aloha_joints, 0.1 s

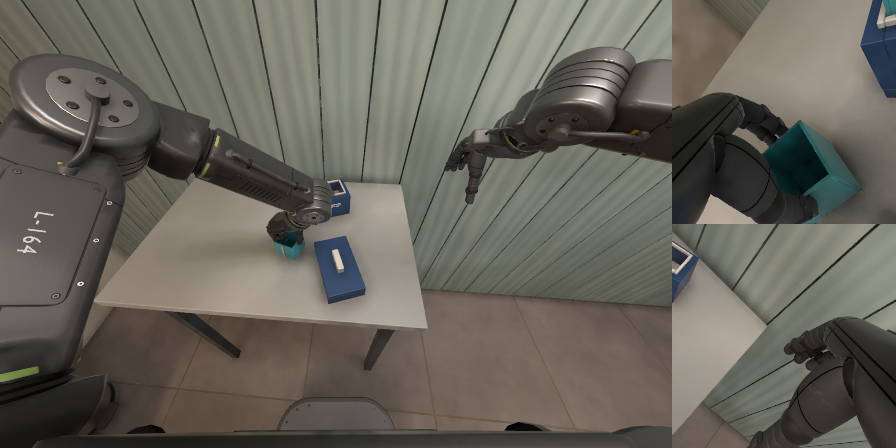R joints 142 62 -126 123 -96 67 -120, 482 -240 263, 0 0 -100, 100 0 0, 81, tips 13 -10 103, 18 89 104, 3 90 105, -11 90 102, -24 88 86. L joints 115 10 -136 101 88 -78 149, 507 122 61, 0 0 -100, -42 -91 0, 53, tips 13 -9 105, 20 -74 106, 6 -74 105, -8 -33 49, -18 -33 44. Torso joints 698. Base. Camera 133 -2 527, 67 0 -74, -1 -100 0
[1.999, 0.175, -2.375, 1.761, 1.533, -1.359, 2.598, 0.65, 0.013, -0.009, 0.105, 0.020, -0.074, 0.106, 0.006, -0.074, 0.105, -0.008, -0.033, 0.049, -0.018, -0.033, 0.044, 2.484, 1.075, -2.202, 2.143, -1.681, 1.172, -2.092, 1.00, 0.013, -0.010, 0.103, 0.018, 0.089, 0.104, 0.003, 0.090, 0.105, -0.011, 0.090, 0.102, -0.024, 0.088, 0.086, 0.698, 0.000, 0.000, 0.000]

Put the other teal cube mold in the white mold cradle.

[2.082, 0.184, -2.340, 1.751, 1.582, -1.381, 2.485, 0.47, 0.014, -0.028, 0.102, 0.019, -0.065, 0.106, 0.005, -0.063, 0.104, -0.008, -0.034, 0.048, -0.018, -0.034, 0.043, 2.487, 1.076, -2.200, 2.143, -1.678, 1.174, -2.093, 1.00, 0.013, -0.010, 0.103, 0.018, 0.089, 0.104, 0.003, 0.090, 0.105, -0.011, 0.090, 0.102, -0.024, 0.088, 0.086, 0.697, 0.000, 0.000, 0.000]
